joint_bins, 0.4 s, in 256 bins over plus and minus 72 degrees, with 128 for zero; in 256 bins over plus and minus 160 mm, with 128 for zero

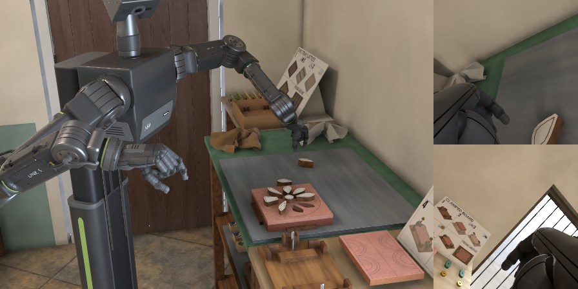R joints -46 56 73 120 108 -53 -26, 390 -449 368, 54 20 -82, 77 28 57, 19, tips 12 17 104, 13 62 105, 5 36 62, -8 34 55, -18 33 50. L joints 94 75 -127 106 42 -70 117, 447 474 83, 0 0 -100, -40 -92 0, 23, tips 12 -15 104, 13 -64 105, 5 -36 62, -8 -34 55, -18 -33 50. Torso joints 786. Base. Camera 803 -1265 811, -34 86 -38, 93 35 -3

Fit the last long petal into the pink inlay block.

128 128 128 128 128 128 128 61 128 128 128 128 128 128 128 128 128 128 128 128 128 128 128 120 118 128 118 128 134 135 73 128 128 128 128 128 128 128 128 128 128 128 128 128 128 128 128 128 128 128
